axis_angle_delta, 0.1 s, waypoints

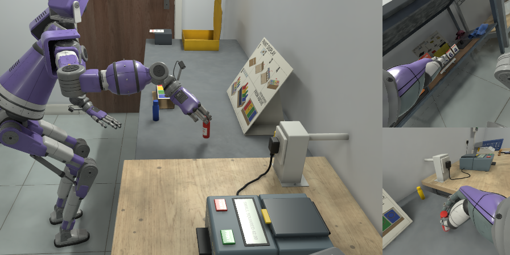R 457 -708 956, 64 -3 -77, -4 -100 0, 14, tips 15 32 124, 24 62 125, 7 61 126, -10 41 58. L 245 53 554, 15 -15 -98, -71 67 -22, 29, tips 56 -104 74, 27 -143 97, 4 -153 102, -18 -145 98. Base. Camera -116 -1782 1566, 38 79 -47, 91 -42 3

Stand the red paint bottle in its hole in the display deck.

right position: 0.6 6.7 2.1; rotation: -0.02 0.01 1.00 5.8; gripper: 0.0; thumb: 0.1 1.1 -0.3; index: -0.1 -0.6 -0.2; middle: 0.0 -0.5 -0.2; ring: 0.0 0.1 -0.2
left position: 0.1 0.0 0.1; gripper: 2.9; thumb: 0.0 0.0 0.0; index: 0.0 0.0 0.0; middle: 0.0 0.0 0.0; ring: 0.0 0.0 0.0
base: 0.0 0.0 0.0
